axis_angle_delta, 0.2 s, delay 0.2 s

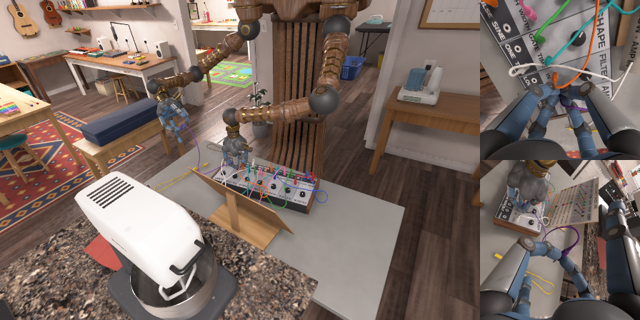R 688 -263 301, 24 78 -57, 96 -29 0, 4, tips 0 -10 162, 122 0 175, 0 13 163, -116 0 177. L 571 -34 85, 0 0 -100, 81 58 0, 4, tips 0 11 177, 10 0 178, 1 -12 178, -14 0 179. Base. Camera 1362 641 879, -62 -51 -59, -58 81 -9

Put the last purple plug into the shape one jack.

right position: 0.0 0.0 0.0; gripper: 0.0; thumb: 0.0 2.3 -2.2; index: 0.6 0.0 -0.5; middle: 0.0 -3.5 -3.9; ring: 0.0 0.0 0.0
left position: 0.0 0.0 -0.2; gripper: 0.8; thumb: 0.0 0.2 0.0; index: 0.2 0.0 0.0; middle: 0.0 -0.2 0.0; ring: -0.1 0.0 0.0
base: 0.0 0.0 0.0
